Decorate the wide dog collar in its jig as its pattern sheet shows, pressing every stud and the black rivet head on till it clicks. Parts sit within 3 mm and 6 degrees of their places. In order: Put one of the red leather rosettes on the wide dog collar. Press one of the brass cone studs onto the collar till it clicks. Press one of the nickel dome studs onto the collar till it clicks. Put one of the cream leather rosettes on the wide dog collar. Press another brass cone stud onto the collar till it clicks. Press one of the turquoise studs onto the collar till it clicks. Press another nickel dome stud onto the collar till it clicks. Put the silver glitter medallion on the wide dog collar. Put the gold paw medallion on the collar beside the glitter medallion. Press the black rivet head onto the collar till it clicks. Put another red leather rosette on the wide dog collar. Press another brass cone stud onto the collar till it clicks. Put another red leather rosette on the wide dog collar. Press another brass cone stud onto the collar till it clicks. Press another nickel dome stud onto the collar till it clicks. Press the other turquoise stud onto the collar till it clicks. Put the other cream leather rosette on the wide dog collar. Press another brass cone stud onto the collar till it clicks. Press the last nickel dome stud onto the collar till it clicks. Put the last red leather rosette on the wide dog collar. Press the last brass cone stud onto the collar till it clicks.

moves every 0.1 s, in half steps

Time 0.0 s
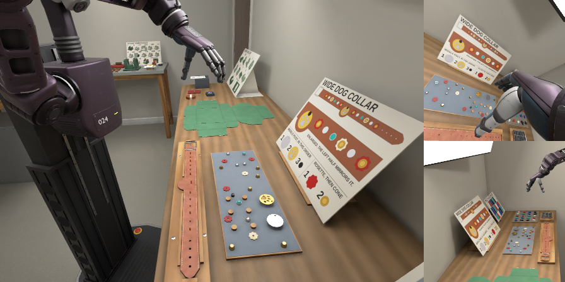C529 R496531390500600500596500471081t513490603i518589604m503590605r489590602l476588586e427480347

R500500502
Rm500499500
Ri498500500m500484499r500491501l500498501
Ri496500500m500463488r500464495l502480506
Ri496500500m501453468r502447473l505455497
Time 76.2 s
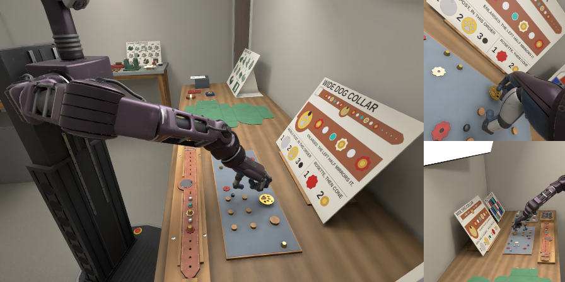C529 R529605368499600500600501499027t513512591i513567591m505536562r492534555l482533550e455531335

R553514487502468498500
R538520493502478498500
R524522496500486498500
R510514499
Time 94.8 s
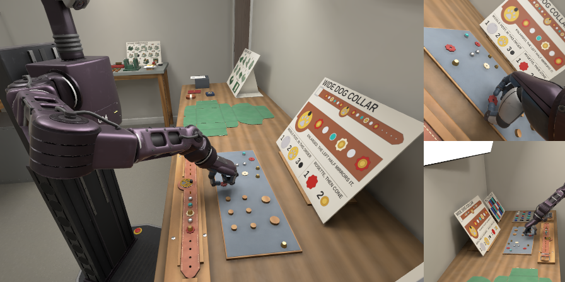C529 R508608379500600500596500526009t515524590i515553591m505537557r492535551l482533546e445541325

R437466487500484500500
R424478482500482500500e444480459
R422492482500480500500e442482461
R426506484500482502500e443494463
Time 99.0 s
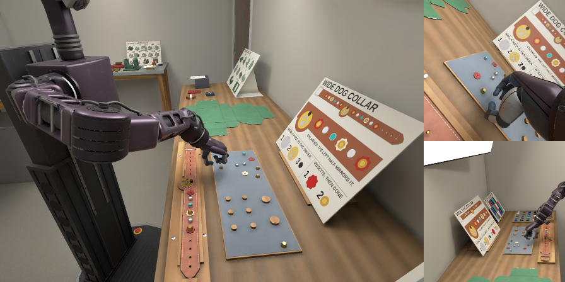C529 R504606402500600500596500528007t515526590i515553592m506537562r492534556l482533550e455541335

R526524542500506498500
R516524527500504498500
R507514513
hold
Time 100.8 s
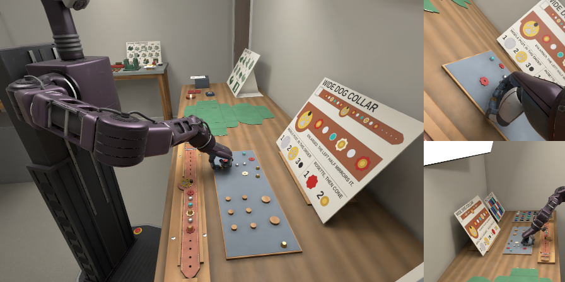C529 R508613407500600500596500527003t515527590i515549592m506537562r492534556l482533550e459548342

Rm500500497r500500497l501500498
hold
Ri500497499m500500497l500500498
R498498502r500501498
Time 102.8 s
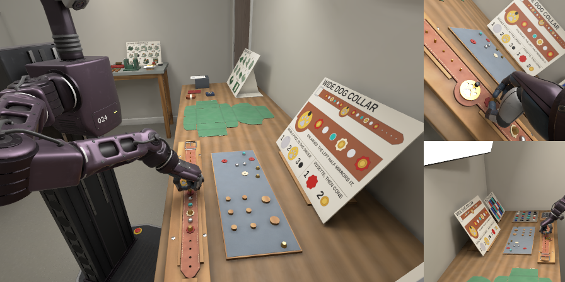C529 R484607373500600500597500525003t515527590i515549592m506537558r492535551l482534546e428542313

hold
R500502502
R502506502
R502506502
R500506502
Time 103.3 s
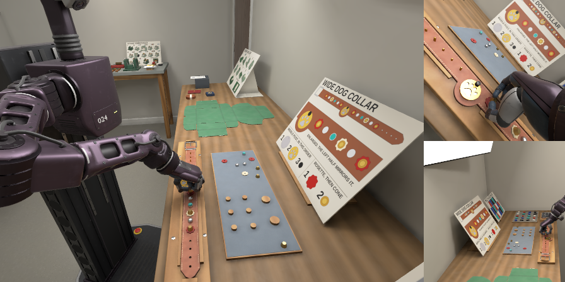C529 R485608373500600500597500525003t515527590i515549592m506537558r492535551l482534546e428542313

hold
R498504502
R500506502
R500506502
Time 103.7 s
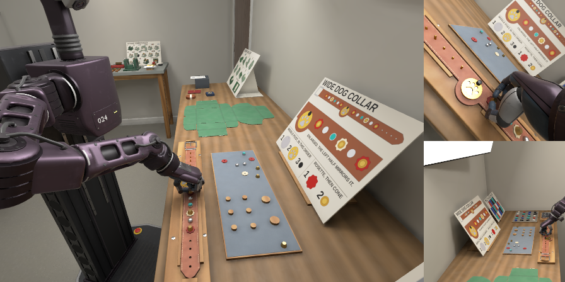C529 R484610373500600500597500525003t515527590i515548592m506537558r492535551l482534546e428543313

hold
hold
R500506502t501508497i501494497
R500510502t502514493i503488493m500500499r500500499
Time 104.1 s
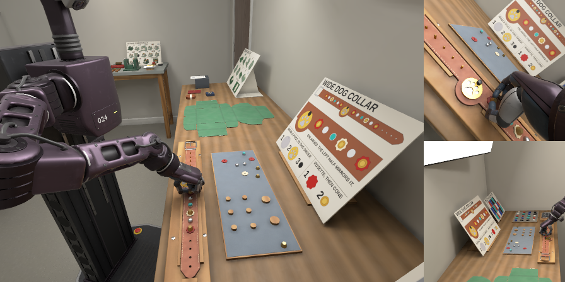C529 R485610373500600500597500525003t515527590i515548591m506537558r492535551l482534546e428543313

R500512500t503520489i504483489m500500498r500500498l500500499
R500516500m500500497l500500498
R500520500r500500498
R500522500m500500498r500501498l500501498
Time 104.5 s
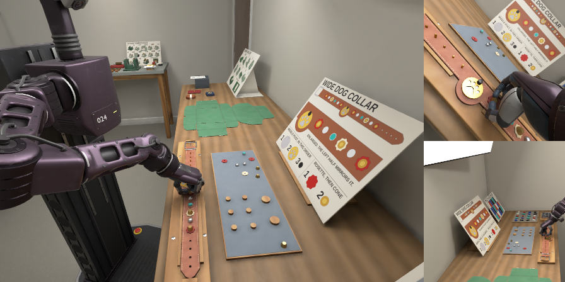C529 R484610373501600500597499525003t515527590i515549591m506537555r492535549l482534544e428544313

Ri504483489m500501498e502502500
hold
Rr499501499
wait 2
R500510500t501510496i502491496
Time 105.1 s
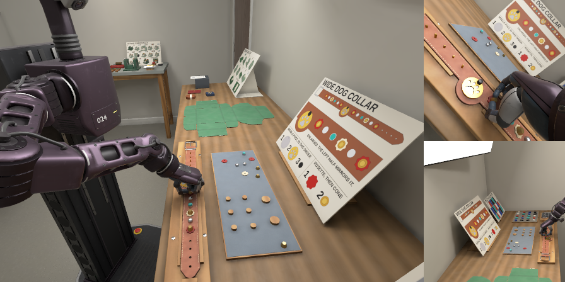C529 R484610373501600500597499525004t515527590i515548591m506538553r491536547l482535543e428543313

R500500500t500501500i500499500r501500500
R500496502t500497500i500502500
R500492502t499496500i499503500
R498480502
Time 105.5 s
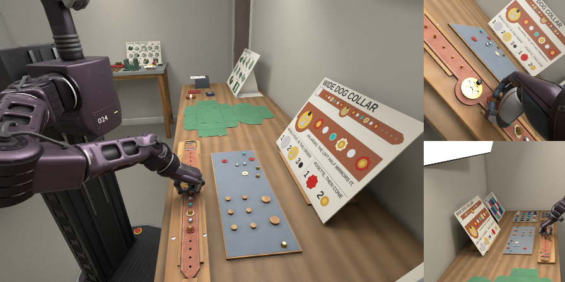C529 R485610373500600500597500525007t515524590i516550591m506538553r492536548l482535543e428542313

R500472504t500496500i499507500m500499503r500498502l500499502
R505474514500498500500t500498500m500499506r500498503l500498503
R512482525500496500500i499505500m500499506r500498504l500498505
R526490546500492500500m500500505r499499505
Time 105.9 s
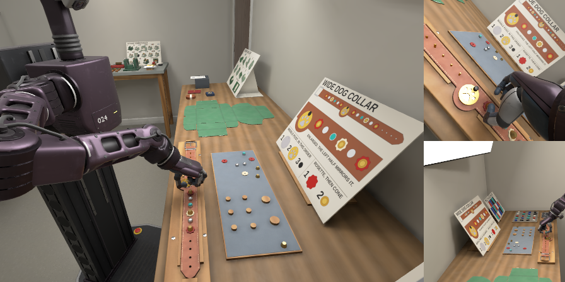C529 R486605375500600500597500526012t515521590i515556591m506537559r492534551l482533546e430540314

R538496565500488500500m500500503l501500503
R545500579500486500500m500500502r500501503e572498550
R547500584500484500500r500500502l500500501e573494560
R549500586500484500500r500500501l500500501e572498564
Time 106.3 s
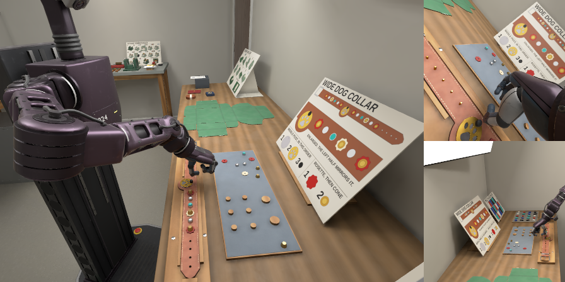C529 R495605389500600500594500535013t515521590i514557591m506536562r492534555l482533549e444539324

R550500588500484498500e566502567
R547498586500484498500e560502569
R547500584500484498500e552502568
R543508577502486500500e544504565
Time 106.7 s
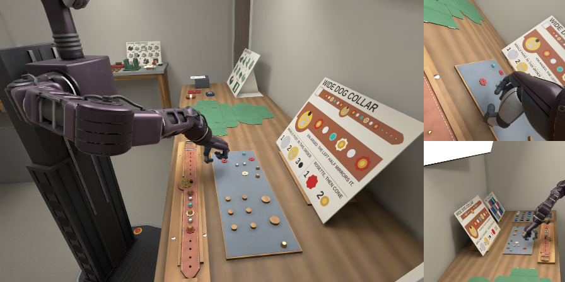C529 R505605407500600499589500546013t515521590i514557591m506536562r492534555l482533550e457539338

R535518563502490500500
R524524546500492498500m500500501
R514524529500494498500
R505516516
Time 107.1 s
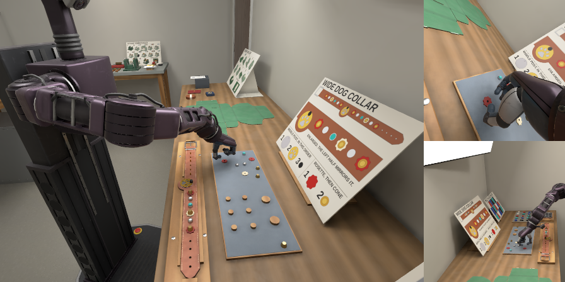C529 R511609417500600500586500552013t515521590i514557591m506536562r492534555l482533550e463542348

hold
hold
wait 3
R498500500
hold
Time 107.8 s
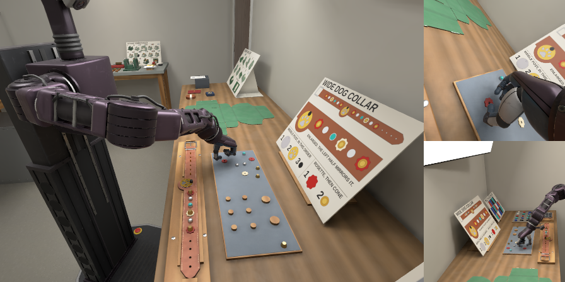C529 R511610417500600500586500552013t515521590i514557591m506536563r492534555l482533550e463543348

hold
hold
R498506502
R498512502
R498516502
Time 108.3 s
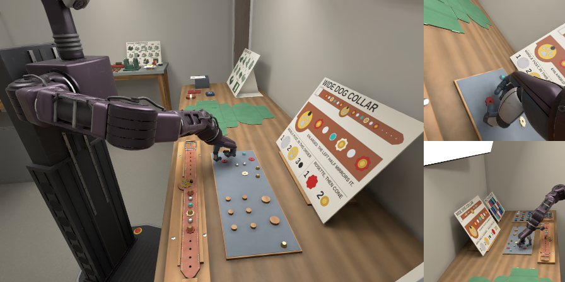C529 R511611417500600500586500552013t515521590i514557591m506536563r492534555l482533550e463544348

R498516502
R498512502
R498506502t500504501i500496501
R498502502500502500500
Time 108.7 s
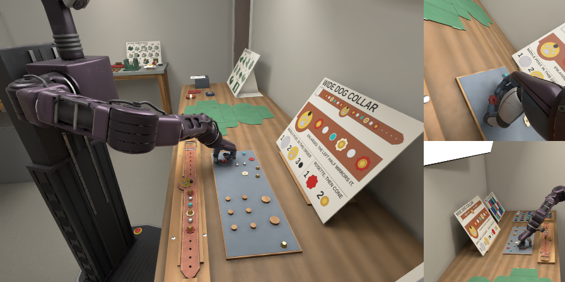C529 R511614417500600500586500552012t515522590i514557591m506536563r492534555l482533550e463546348

R498500502500504500500t500504500i501495500
Rt500503500i501495500
Rt500500499i500498499m500500499
Rm500500498r500501498l500500498
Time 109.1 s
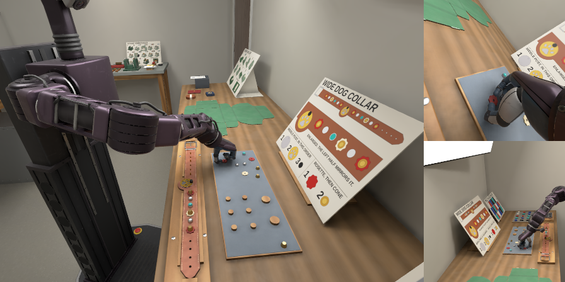C529 R511614417500600500586500550009t514524591i515553592m506536562r492534555l482533550e463546348

Rt500501498m500500497r500500498
Rt500503499i500497499m500500497r500500497
Rr500500498l500501498
R500492500
R498482500m500500498r500501499
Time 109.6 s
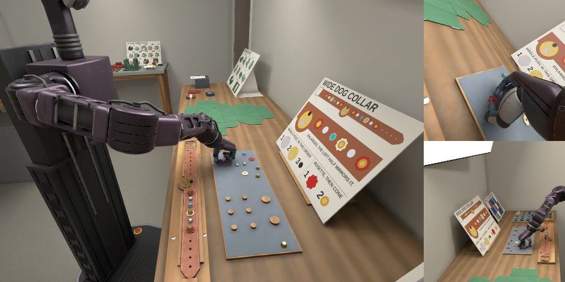C529 R511613417500600500586500550009t514524591i515553592m506536559r492534552l482534547e463546348

R489470493
R475464484500502500500
R451462466500504500500e476470454
R434466451e465472437
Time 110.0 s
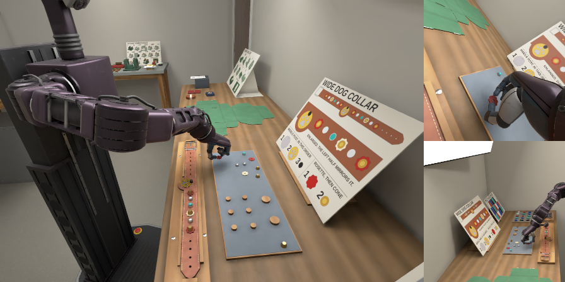C529 R504606412500600500587499549009t514524591i515553592m506536557r492535551l482534546e460541343

R419478439500504500500e452484426
R412492435498504500500e444496426
R419506441498504502500e444504436
R434514451500504502500
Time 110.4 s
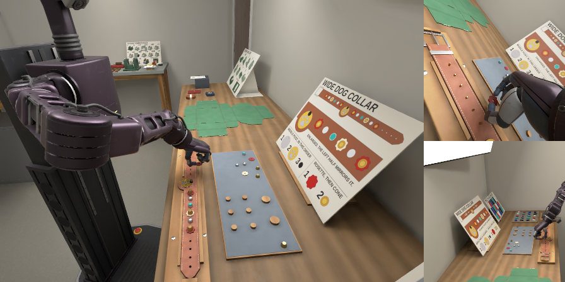C529 R488605399501600500589499546009t514524591i515553592m506536557r492535551l482534546e449540328

R451518466
R468516481
R485510491
hold
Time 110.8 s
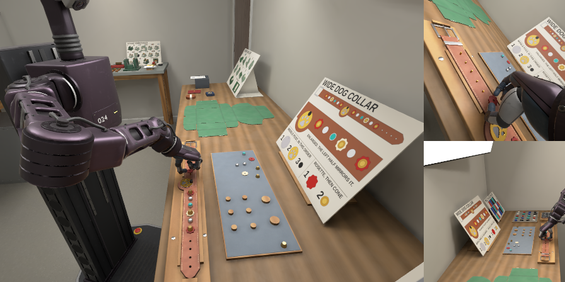C529 R482607395500600501589500546009t514524591i515553592m506536557r492535551l482534546e443543322

hold
hold
R500502504498506500500
R500504504498510500500
R500506504
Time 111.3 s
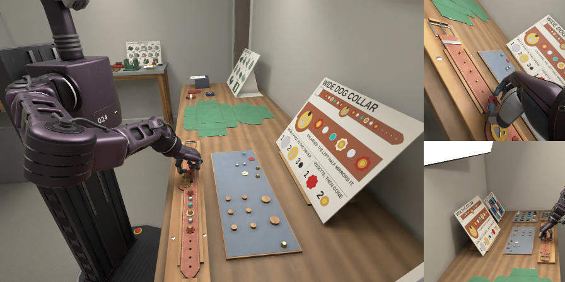C529 R482608395500600500591500542009t514524591i515553592m506536557r492535551l482534546e444543323

R500506504
R500506502
R498506502
R498506502
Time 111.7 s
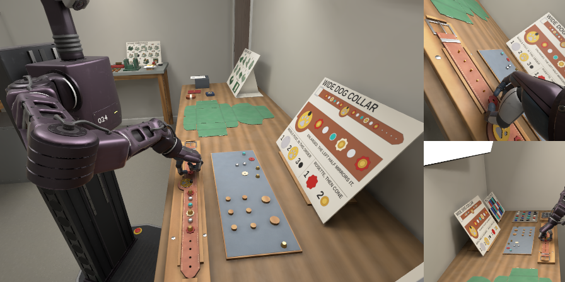C529 R482609396500600500591500542009t514524591i515553592m506536557r492535551l482534546e444545323

R500506502
R500508502
R500508502
hold
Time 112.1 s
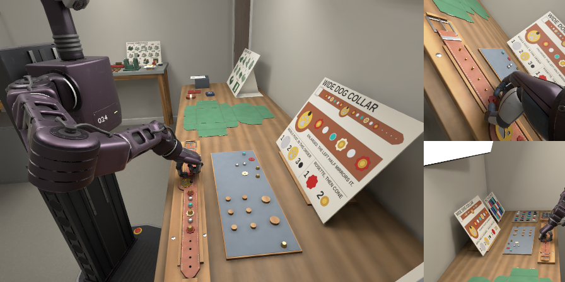C529 R482611396500600500591500542009t514524591i515553592m506536557r492535551l482534546e444546324

hold
R498500502t501502499i500498499
Rt500501500i500499500
R500498502t500499500i500501500
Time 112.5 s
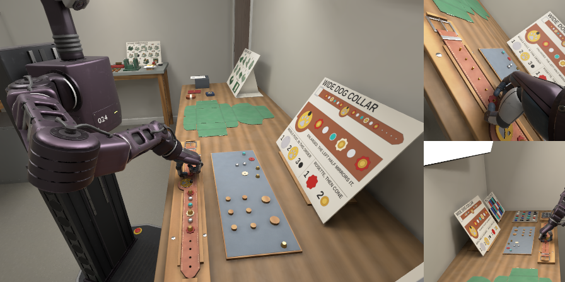C529 R482611396500600500591500542009t514524591i515553592m506536557r492535551l482534546e444546323

R500494502t499496500i499503500
R500484502
R500476502t500503500i500499500m499500505r500499504l501499504
R510472503500502500500t501505499i501496499r500499503l501499503
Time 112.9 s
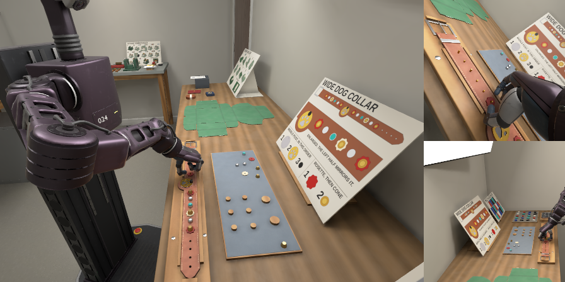C529 R483608395500600500591500542012t514521591i514555592m505536558r492534552l482534547e444544323

R526474502t501504500i500498500m500500504r500499503l500499503
R552482502500504500500t500501499i500498499r500500501l500500501e517476515
R576494500500508500500t500501500i500501500e526482524
R592500498500510500500t500500499i500498499l500500499e531490530
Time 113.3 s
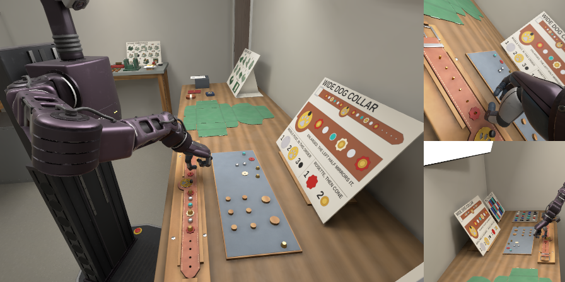C529 R492605395500600500592500539007t514525590i515553591m505536562r492534555l482533550e447540326

R598500498500510498500t500501500m500500498r500500498l500500498e533494535
R600498498500510498500i500500501m500500501r500500501l501500500e535494539
R602498497500510498500m500500501r500500501l500500501
R604500499500510498500l500500501
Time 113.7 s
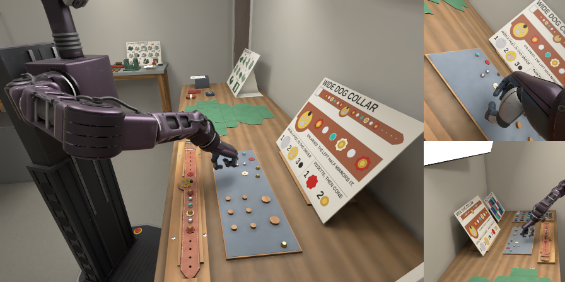C529 R513604394500600500595500532006t514526590i515553592m505536562r492534555l482533550e454538334

R600502500500510498500i500501500
R590508498500508498500
R574516498500508498500
R552522500
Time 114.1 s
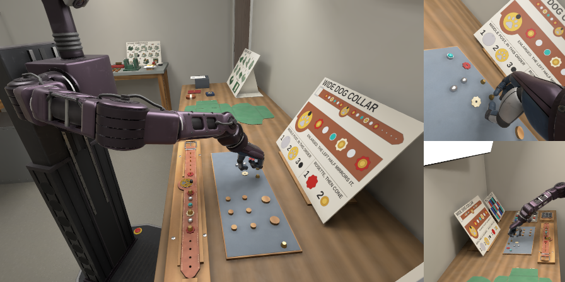C529 R532606393500600500596500526006t514526590i515553592m505536562r492534556l482533550e461541345

R530524501e514514529
R514518501498502498500e507510515
Re502502506
hold
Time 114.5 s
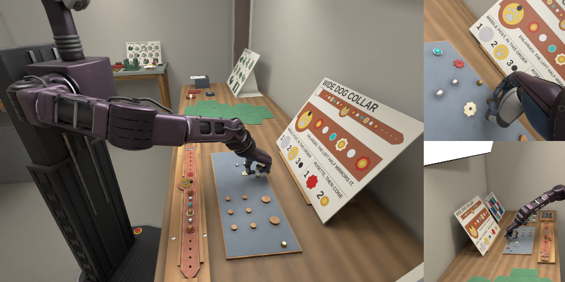C529 R537610393500600500597500525006t514526590i515553592m505536562r492534556l482533550e463544349

R498496502500500500500
hold
hold
R500506504
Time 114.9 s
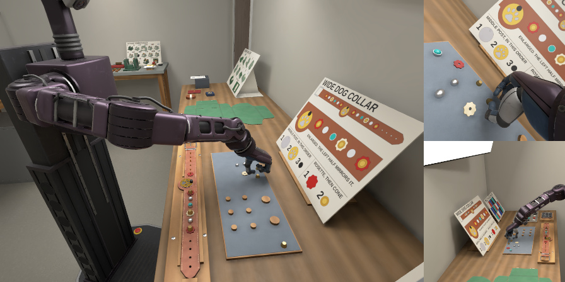C529 R536610393500600500597500525006t514526590i515553592m505536562r492534556l482533550e463543349

R502512504
R502516504
R500514502
R498510502
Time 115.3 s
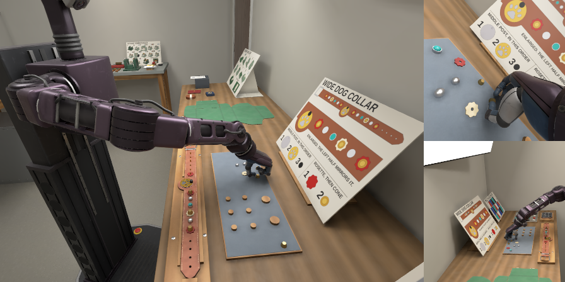C529 R537613393500600500597500525006t514526590i515553592m505536562r492534556l482533550e464545350

Rt500504500i500495500
R498502502500498500500
R498500502500496500500i500495500
Rt500498500i500499499
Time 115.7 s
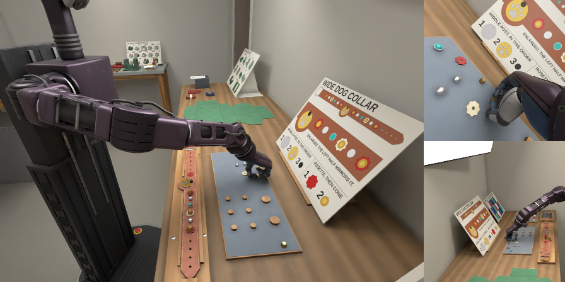C529 R537613393500600500596500526002t514528591i515550592m505536562r492534556l482533550e464546350

Rt500501499i500497498m500500499r500500499l500500499
Rm500500498r500500498l500500498
Ri500497499m500500497r500500497
Rm500500497l501500498
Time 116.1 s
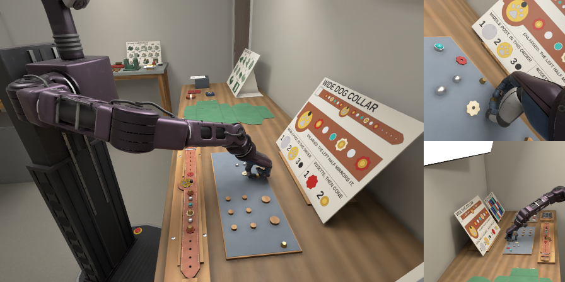C529 R537613393500600500596500527003t514527590i515549591m506536561r492534554l482533548e463546350

R500498502r500500498l501501498
R500490502m500500498r500501498
R496480502
R486470503
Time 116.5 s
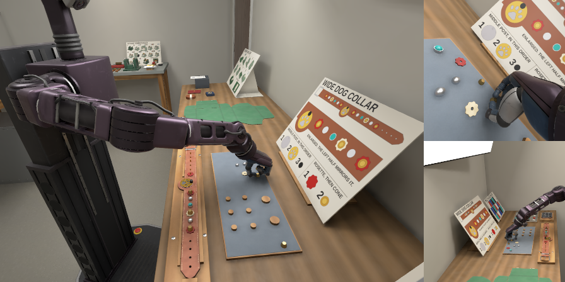C529 R537612393500600500596500527003t514527590i515549592m506536558r492534551l482534546e463545349

R472464502
R446464503
R422468503
R406482504e467480447
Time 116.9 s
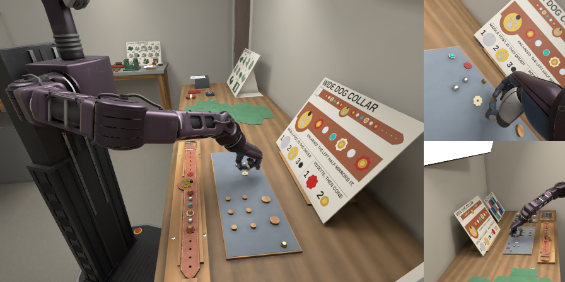C529 R527605394500600500596500527003t514527590i515549592m506536558r492534551l482534546e459540341

R398494505e468484453
R396500507500502502500
R394500507
R394500505
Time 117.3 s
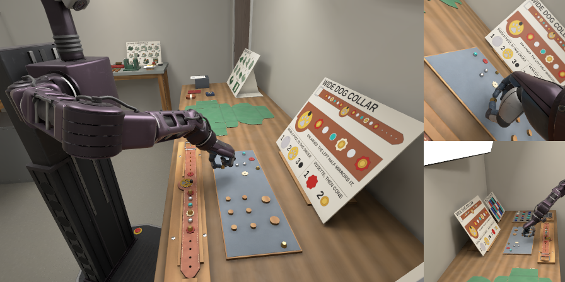C529 R506604395501600500597499526003t514527590i515549592m506536558r492534551l482534546e452538332

R396502505
R406506506
R420512507e482514481
R444518505e491512493
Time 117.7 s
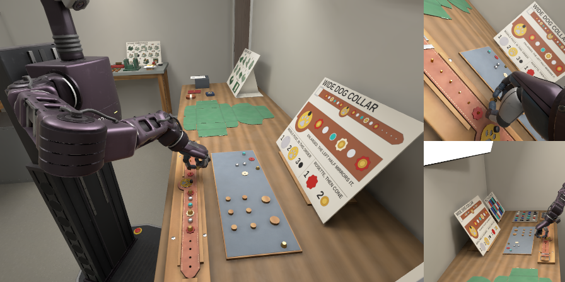C529 R487605395501600500597499526003t514527590i515549592m506536558r492534551l482534546e447542326

R464518503
R482512502500502500500
R494504502500502500500
hold
